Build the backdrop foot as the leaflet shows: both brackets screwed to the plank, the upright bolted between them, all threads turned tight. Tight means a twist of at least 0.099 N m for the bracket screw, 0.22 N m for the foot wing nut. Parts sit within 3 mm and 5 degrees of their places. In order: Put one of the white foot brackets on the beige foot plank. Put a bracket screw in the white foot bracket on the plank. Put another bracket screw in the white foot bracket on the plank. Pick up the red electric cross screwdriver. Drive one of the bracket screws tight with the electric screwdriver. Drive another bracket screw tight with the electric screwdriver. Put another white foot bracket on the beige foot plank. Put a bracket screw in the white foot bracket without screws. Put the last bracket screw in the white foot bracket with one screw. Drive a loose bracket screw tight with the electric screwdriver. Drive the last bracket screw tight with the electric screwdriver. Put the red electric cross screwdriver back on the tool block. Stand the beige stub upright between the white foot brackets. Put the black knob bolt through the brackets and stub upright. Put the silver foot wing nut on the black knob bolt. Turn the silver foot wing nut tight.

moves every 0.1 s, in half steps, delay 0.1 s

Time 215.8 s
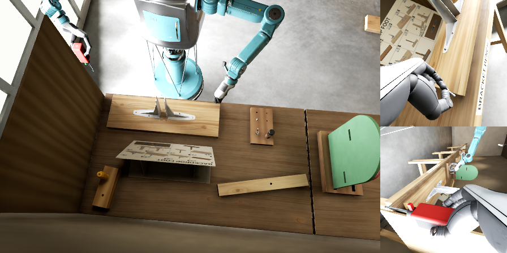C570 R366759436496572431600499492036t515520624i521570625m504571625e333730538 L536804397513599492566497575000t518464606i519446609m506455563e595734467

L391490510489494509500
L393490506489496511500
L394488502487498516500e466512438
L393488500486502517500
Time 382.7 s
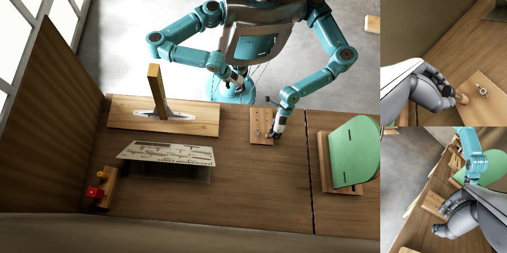C570 R552769393500600500596500474027t515526625i521568625m504568625e462731427 L604796349500600500508500600022t515473624i521435625m504438626e667734412

R558550436500492500500 L506432503499500504500
R561552433500492500500 L521444513494500517500e551476522
R561552433499492499500 L538460521490500530500
R563552433497492500500 L548472525489502537500
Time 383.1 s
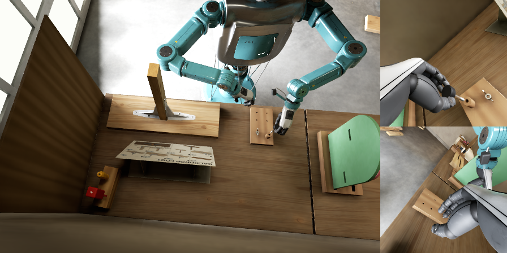C570 R565780380500600501598500480027t515526625i521568625m504568625e474736414 L607783351492600497508504600022t515473624i521435625m504438626e673728415

R562554432497490500500 L547480527489502537500
R561552430499490499500e580524459 L545480525489502537500
R559552432499492499500e585522463 L545480525489502537500
R561552433499492501500 L547482527489502537500
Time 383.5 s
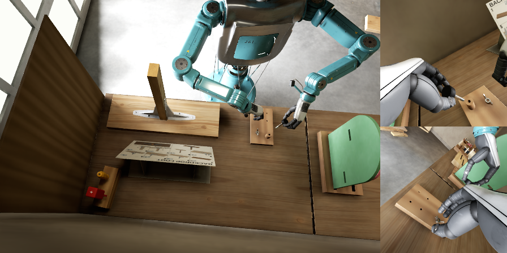C570 R578791365500600501599500487027t515526625i521568625m504568625e491742404 L616778356465593488506515599022t515473624i521435625m504438626e692732427

R559550435499492501500 L545482525489502537500
R546538447499494499500 L547484524487502538500
R531526466499496499500 L545484525487502538500
R514512483 L543482525489502537500
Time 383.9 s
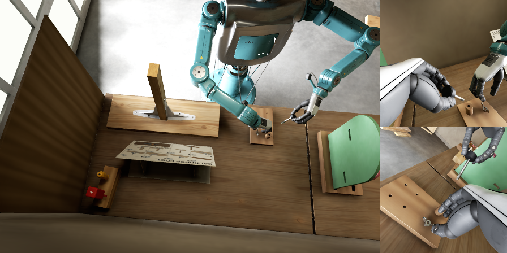C570 R589801353500600501600500492027t515526625i521568625m504568625e510748399 L625774361441578481502525597022t515473624i521435625m504438626e706738442

L544484524489502537500
L544484524489502537500
L543486525489502537500
L543484525487500538500
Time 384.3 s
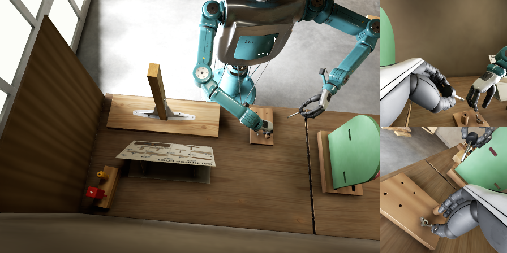C570 R590802352500600500600500493027t515526625i521568625m504568625e514748398 L635768367420554475494534594022t515473624i521435625m504438626e714741459

L544484524487500538500
L543486522489502537500
L541486524489502537500
L541486524487502538500
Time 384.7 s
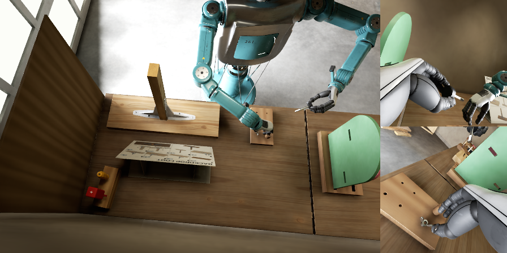C570 R590802352500600500600500493027t515526625i521568625m504568625e513748398 L643765372409532472486539591022t515473624i521435625m504438626e716743466

L540486522486502537500
L535486521487502533500
L528488517490502527500
L517494508494500517500
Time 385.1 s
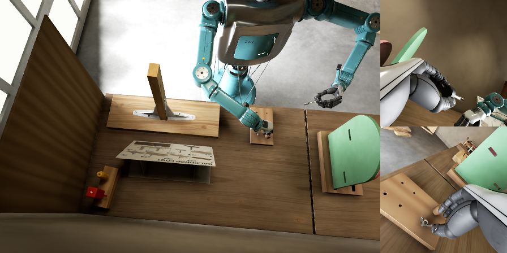C570 R590802352500600500600500493027t515526625i521568625m504568625e513748398 L651761376404505472476542587022t515473624i521435625m504438626e717745471

L506498503
hold
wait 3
L497500500
hold
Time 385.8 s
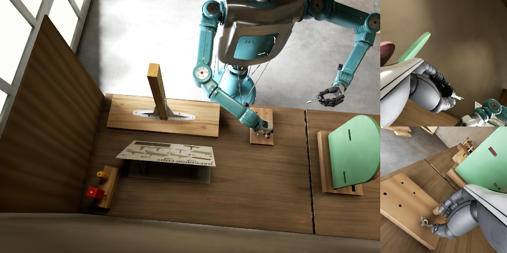C570 R590802352500600500600500493027t515526625i521568625m504568625e513748398 L652760377404500471474542587022t515473624i521435625m504438626e716745471

hold
L499500499
hold
L500500500
R501514504
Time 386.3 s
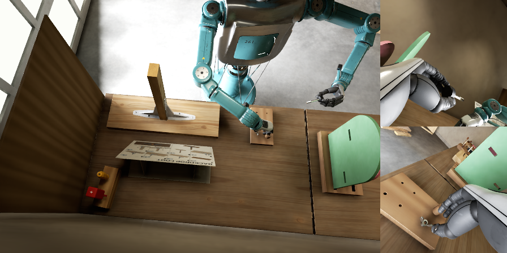C570 R590802352500600500600500493027t515526625i521568625m504568625e513748398 L652760377404500471474542587022t515473624i521435625m504438626e716745471

R503538511
R503554514499498499500
R501550510
R501540504
